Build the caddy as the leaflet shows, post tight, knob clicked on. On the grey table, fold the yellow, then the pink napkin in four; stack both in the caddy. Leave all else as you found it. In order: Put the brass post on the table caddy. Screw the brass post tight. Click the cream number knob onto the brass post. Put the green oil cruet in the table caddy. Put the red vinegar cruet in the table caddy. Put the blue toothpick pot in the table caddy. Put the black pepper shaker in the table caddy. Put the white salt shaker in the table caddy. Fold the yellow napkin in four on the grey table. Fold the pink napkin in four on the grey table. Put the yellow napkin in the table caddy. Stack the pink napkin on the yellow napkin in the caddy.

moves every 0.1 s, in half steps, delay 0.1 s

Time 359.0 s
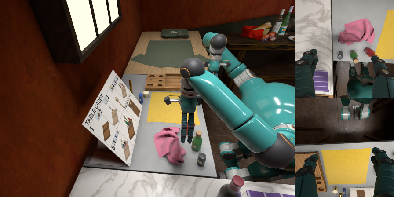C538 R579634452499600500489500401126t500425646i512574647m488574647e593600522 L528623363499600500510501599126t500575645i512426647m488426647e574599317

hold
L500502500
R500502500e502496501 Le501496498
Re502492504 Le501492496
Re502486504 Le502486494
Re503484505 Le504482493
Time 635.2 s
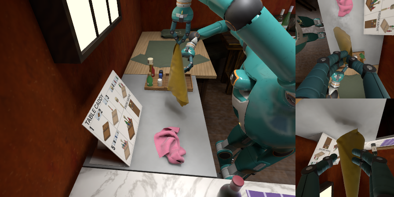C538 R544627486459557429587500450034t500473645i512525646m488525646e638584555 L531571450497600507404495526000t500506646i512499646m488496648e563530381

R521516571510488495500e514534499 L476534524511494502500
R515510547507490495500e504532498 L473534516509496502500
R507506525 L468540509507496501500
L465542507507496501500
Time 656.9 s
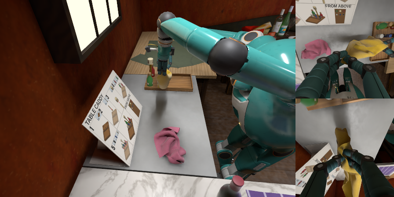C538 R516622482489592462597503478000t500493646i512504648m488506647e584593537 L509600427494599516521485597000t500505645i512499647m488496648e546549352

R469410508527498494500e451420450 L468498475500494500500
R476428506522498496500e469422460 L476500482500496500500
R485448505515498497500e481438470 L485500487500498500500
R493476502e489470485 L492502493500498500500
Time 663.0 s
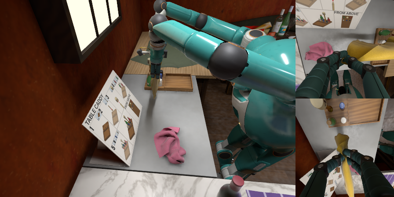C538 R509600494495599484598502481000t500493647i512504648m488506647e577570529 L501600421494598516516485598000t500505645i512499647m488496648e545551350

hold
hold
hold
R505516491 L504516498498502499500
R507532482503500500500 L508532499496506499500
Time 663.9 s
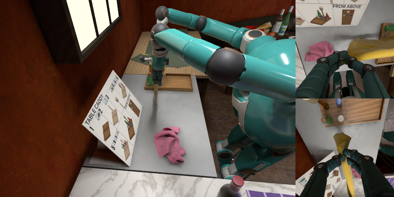C538 R512610489496599486598501481000t500493647i512504648m488506647e577574531 L505610420496599514521488597000t500505645i512499647m488496648e544554348

R551566486501500498500e532518530 L549550495497510500500
R556568488503500500500 L554550496499510502500
R557568486 L556552496497510503500
R557572486501500498500 L556556496496510502500
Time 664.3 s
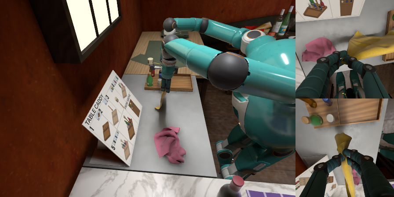C538 R525626485496599488598502481000t500493647i512504648m488506647e586580538 L517622419495599512529490595000t500505645i512498647m488496648e544555343

R557568486 L556554496497510500500
R557568486501500498500 L555552495497510500500
R559570487 L555552495497508500500
R557570486501500498500 L555552495499508502500
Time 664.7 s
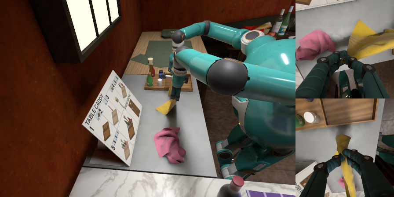C538 R536640483497599489598501481000t500493647i512504648m488506647e590584542 L528632418494599510536493593000t500505645i512498647m488496648e544558342

R556570488 L555552495499510502500
R557570486501502498500 L555552495496510502500
R559570487503502500500 L556554496496510502500
R556566488503500500500 L554552496499510502500e494512516
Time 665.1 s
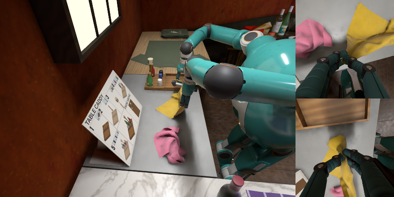C538 R549655480497599490598501480000t500493647i512504648m488506647e595589545 L540644417494599508542495590000t500505645i512499647m488496648e543561342

R546556490 L544542498499508502500e494510516
R533540492i500495497 L534532498499506502500
R518522494t500501498i500500498m500500499e501504498 L518518497
Rt500493499i500508499m500508500
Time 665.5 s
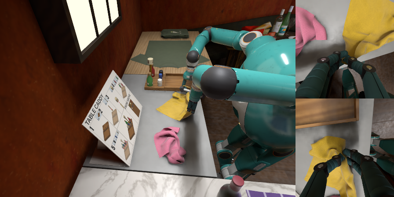C538 R558666478497600491598501480000t500493647i512505648m488506647e598595546 L549652417493599508547496588000t500505645i512499647m488496648e541564345

R500500500t500488499i500513499m500512500
Rt500488500i500513500m500512500
hold
Ri500504500
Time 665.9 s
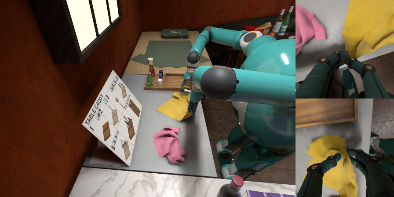C538 R558666477497600491598501480020t500481646i512518647m488518647e598594546 L549653417493599508547496588000t500505645i512499647m488496648e541564345

hold
hold
L500500500
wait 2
Rt500497500i500503500m500503500
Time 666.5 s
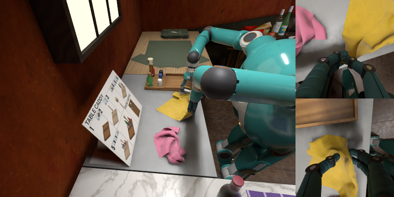C538 R558666477497600491598501480022t500480646i512519647m488519647e598594546 L549652417493599508547496588000t500505645i512499647m488496648e541564345

Rt500493500i500507500m500507500
R500496500
R500482503
R499464507
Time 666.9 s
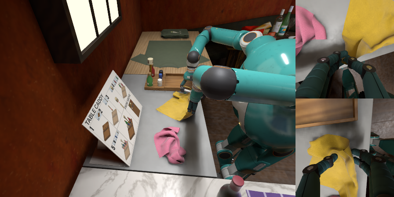C538 R558665478497600491598501480034t500474646i512525647m488525647e598594546 L549652417493599508547496588000t500505645i512499647m488496648e541564345

R496444507501500498500
R490434502501502498500
R466448481501508498500
R443470459504514498500
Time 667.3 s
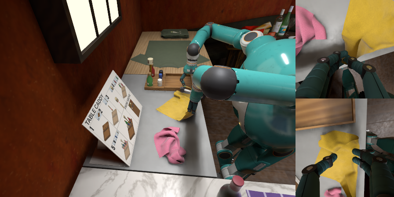C538 R556653478497600492598501479036t500473646i512526647m488526647e598588546 L549652417493599508547496588000t500505645i512499647m488496648e541564345

R426486441505516497500
R420494433505518497500
R419498432504518498500
R419498432506518500500
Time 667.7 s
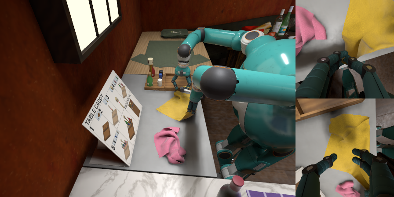C538 R540651466499600495594499467036t500473646i512526647m488526647e581592535 L549653417493599508547496588000t500505645i512499647m488496648e541564345

R420498433506518500500
R427498437504516498500
R444498452503512500500
R461498466502508501500
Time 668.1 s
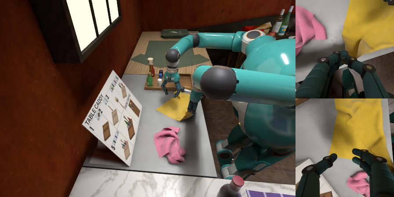C538 R524650452500600499589499455036t500473646i512526647m488526647e566594517 L549652417493599508547496588000t500505645i512499647m488496648e541564345

R479498484502504501500
R494500495
hold
hold
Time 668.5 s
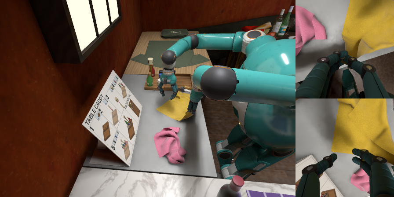C538 R520650449500600500588500453036t500473646i512526647m488526647e562594510 L549652417493599508547496588000t500505645i512499647m488496648e541564345

R492516501498506499500
R480534499498510499500
R470556498498516499500
R461570496498520499500e491530474
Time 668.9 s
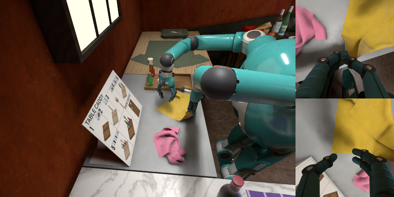C538 R517655449501600499586499449036t500473646i512526647m488526647e562596509 L549652417493599508547496588000t500505645i512499647m488496648e541564345

R463574497498520499500e492530472
R470566498498516499500
R484554500
R496544499500502500500
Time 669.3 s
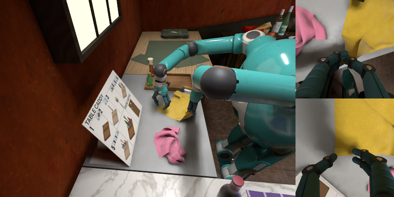C538 R510671448503600498578497438036t500473646i512526647m488526647e560604503 L549652417493599508547496588000t500505645i512499647m488496648e541564345

R500524500
R500508500
hold
hold
hold
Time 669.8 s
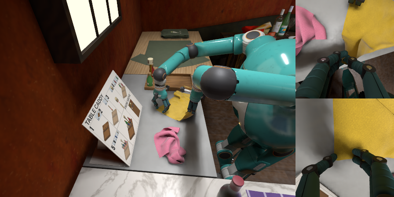C538 R509674448502600498578497438036t500473646i512526647m488526647e560606502 L549652417493599508547496588000t500505645i512499647m488496648e541564345

R500502500
R500506500
R501508498
R501508498t500499500
hold
Rt500505500i500495500m500495500
Ri500494500m500494500
Ri500494500m500494500
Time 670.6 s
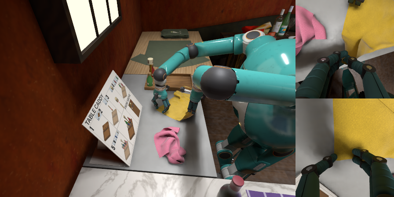C538 R509674448501600499578498437034t500474645i512525647m488525647e560606502 L549653417493599508547496588000t500505645i512499647m488496648e541564345

R503508500t500505500i500494500m500494500
Rt500505500i500494500m500494500
Rt500505500i500494500m500494500
Rt500505500i500494500m500494500
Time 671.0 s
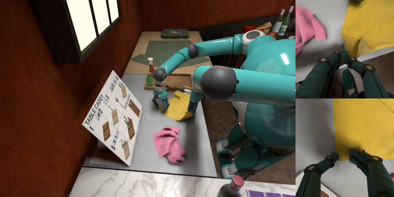C538 R509674448501600499578498437022t500478645i512517647m488518647e560606502 L549653417493599508547496588000t500505645i512499647m488496648e541564345

R503506500t500505500i500494500m500494500
Rt500505500i500494500m500494500
R503508500t500505500i500494499m500494499
Rt500505500i500494500m500494500
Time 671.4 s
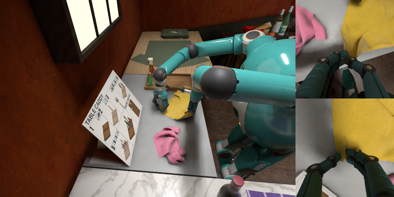C538 R509674448501600498578498438010t500484645i512510647m488511647e560606502 L549653417493599508547496588000t500505645i512499647m488496648e541564345

Rt500505500i500495500m500495500
Rt500504500i500495500m500495500
Rt500505500i500495500m500495500
Rt500505500m500495500
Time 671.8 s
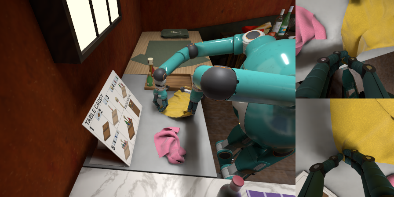C538 R509674448501600498578498438000t500488646i512504647m488505647e560606502 L549652417493599508547496588000t500505645i512499647m488496648e541564345

Rt500506500
R503508500t500504498i500496498m500496498
Rt500510495i500491496m500491496
R503508500t500516493i500487494m500487494
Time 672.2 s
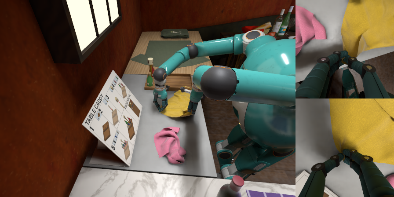C538 R509674448501600498578498438000t500490647i512503648m488503648e560606502 L549652417493599508547496588000t500505645i512499647m488496648e541564345

Rt500517492i500486493m500486493
Rt500517492
hold
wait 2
R502490507500506500500 L494488500500506503500
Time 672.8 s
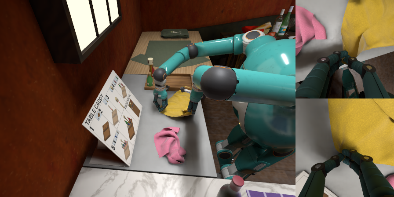C538 R509674448502600498578498438000t500490646i512502647m488501647e560606502 L549652417493599508547496588000t500505645i512499647m488496648e541564345

R502470513500510500500 L489472504502514504500
R501440520502514501500 L483454504506524505500
R503422527503520500500m500488494 L478444504508530507500
R504414532503524500500 L475436505508534509500
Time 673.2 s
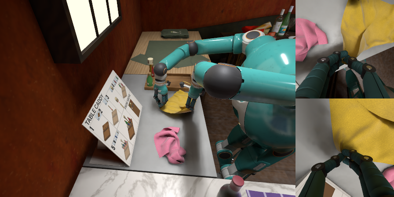C538 R510665452501600499572499431000t500491646i512501647m488501647e561603505 L546645418491599512558496581000t500505645i512500647m488496648e542561343

R505412534503524500500 L473436506508536509500
R505414536503526500500 L471438506509536508500e516478466
R505416536500528500500 L465438507512534508500e516482469
R507418541500530500500 L461442506513534506500e513492469
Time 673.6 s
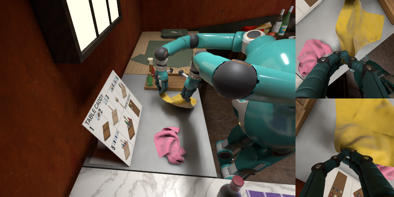C538 R511646459500600500557500418000t500491646i512501647m488500647e563594512 L540631419489597521578496563000t500505645i512500646m488496648e546556336

R509420542501532498500 L459446507512536505500
R510420543501532498500 L457448507512536505500
R510422543501532498500e517454526 L454448508513536506500
R510426543501534498500e519454524 L454450508513536506500
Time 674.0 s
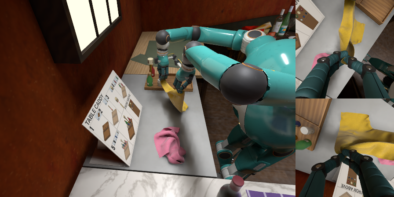C538 R513629468500600500536500407000t500491646i512501647m488500647e566585518 L531619421492594532591495540000t500505645i512500646m488496648e548555330

R511428542500534500500e521450521 L454452508510536506500
R510432540500534500500e523446520 L452456509510536506500
R508436539501532498500e521450516 L451460511510536506500
R508444536500532497500e521454513 L451466511509534505500
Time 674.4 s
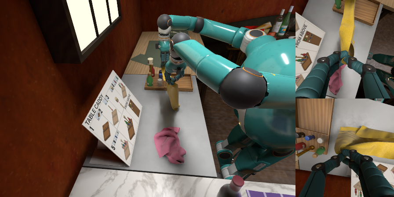C538 R516613477500600500511500401000t500491645i512501647m488500647e571574523 L521608423497591541599497514000t500505645i512500646m488496648e548558329

R507444532500530500500e522456511 L453464512509534505500
R507458525500524500500e515470507 L462472510507528504500
R506476518501518498500 L473486506505518504500
R501486508 L485492503503508503500
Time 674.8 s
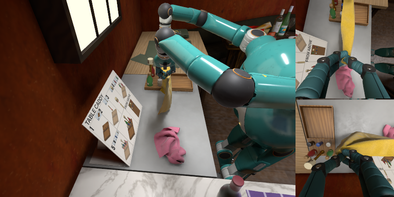C538 R517603483500600500491500400000t500491645i512501647m488500647e575565526 L512602425505589546600499492000t500505645i512500646m488496648e545561334

R500492503500502500500
hold
hold
hold
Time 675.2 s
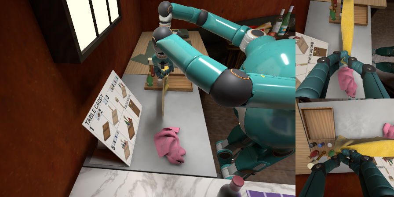C538 R517601484500600500489500401000t500491645i512501647m488500647e575564526 L511601425505588546599500490000t500505645i512500646m488496648e544561335

hold
hold
hold
hold
